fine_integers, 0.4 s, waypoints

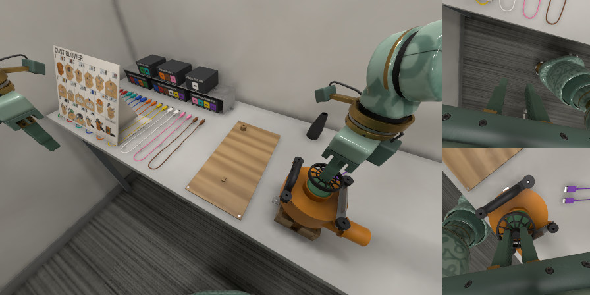R 366 -222 1009, -1 -1 -100, 64 -77 0, 14. L 440 396 1023, 0 -1 -100, -48 -88 1, 30. Base. Head 0 48. Camera 178 -1 1292, 67 0 -74, 0 -100 0
36600,-22226,100921,29445,10682,-172,1442,43963,39558,102279,30350,-7827,-4,3045,0,0,0,-9,8361

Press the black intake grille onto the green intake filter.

36514,-22438,100098,29426,10670,-175,0,44007,39635,102222,30347,-7824,-10,3045,7,15,2,-13,8358
